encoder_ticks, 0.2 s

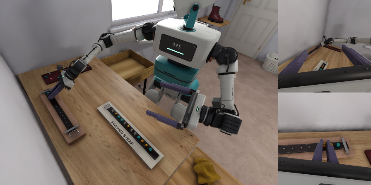R joints 51 59 -60 81 28 -49 -120, 667 -502 53, 72 -31 -62, -39 -92 0, 13. L joints 32 28 -3 102 -72 78 -28, 489 98 303, 16 -98 -7, -93 -17 33, 128. Torso joints 277. Base. Camera 862 252 692, -62 -39 -68, -60 80 8
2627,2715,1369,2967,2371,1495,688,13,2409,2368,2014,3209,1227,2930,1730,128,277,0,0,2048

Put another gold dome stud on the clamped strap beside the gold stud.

2623,2711,1367,2961,2365,1501,692,0,2409,2368,2014,3208,1227,2930,1730,128,277,0,0,2048
